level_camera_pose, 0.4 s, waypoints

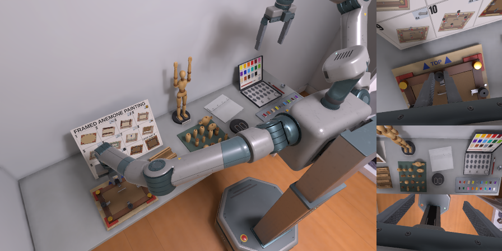R 402 532 965, 0 100 0, 89 0 46, 128. L -317 1081 533, 0 100 -1, 89 0 46, 24. Base. Camera 1132, 4 76 65, 100 -5 0
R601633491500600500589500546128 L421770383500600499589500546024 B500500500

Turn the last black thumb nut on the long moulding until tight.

L421770383500600500582500443000
